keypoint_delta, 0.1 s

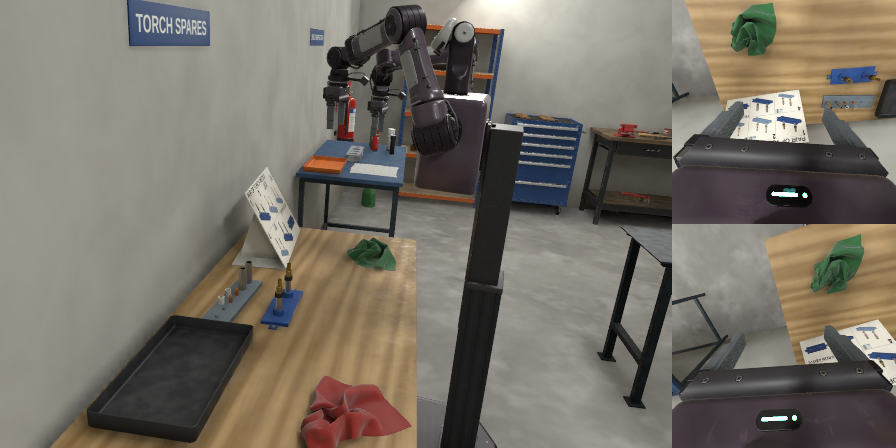R 186 330 2179, 0 100 0, -30 0 -96, 110. L 17 262 1836, 0 100 0, -30 0 -96, 110. Base. Camera 775, 2 32 95, 100 -7 0

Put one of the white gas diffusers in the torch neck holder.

R501500500499500500499500500 L501500500499500500499500500 B522515477
